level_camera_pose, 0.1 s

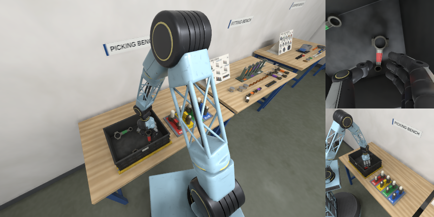R -109 789 480, 3 100 0, 98 -3 22, 38, tips 0 -31 175, 30 31 178, 0 30 178, -30 30 178. Base. Camera 1669, 0 74 68, 100 0 0
R473697370503600500598497522038t500500500i500500500m500500500r500500500 B500500500

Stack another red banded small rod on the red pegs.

R473704369503600501598497521033t500504500i500498500m500498500r500498500
